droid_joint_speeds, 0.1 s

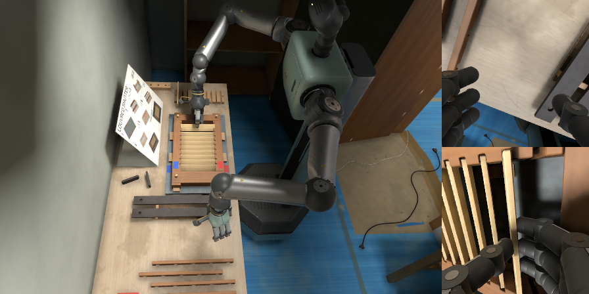R joints 87 40 -114 101 -37 8 -120, 508 -69 56, 0 52 -86, 0 -86 -52, 0, tips 0 -9 145, 23 8 147, 0 8 147, -23 9 146. L joints 106 76 -115 97 -80 3 -138, 454 505 135, 0 -1 -100, 36 -93 1, 72, tips 0 46 145, 23 -44 147, 0 -44 146, -23 -44 147. Torso joints 770. Base. Camera 565 969 1289, -11 -58 -81, -99 7 9

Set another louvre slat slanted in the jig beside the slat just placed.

[0.00, 0.00, 0.00, 0.00, 0.00, 0.00, 0.00, 1.00, 0.000, -0.021, 0.001, 0.000, 0.021, 0.001, 0.000, 0.021, 0.001, 0.000, 0.021, 0.001, 0.00, 0.00, 0.00, 0.00, 0.00, 0.00, 0.00, 0.43, 0.000, 0.000, 0.000, 0.000, 0.000, 0.000, 0.000, 0.000, 0.000, 0.000, 0.000, 0.000, 0.000, 0.000, 0.000, 0.00]
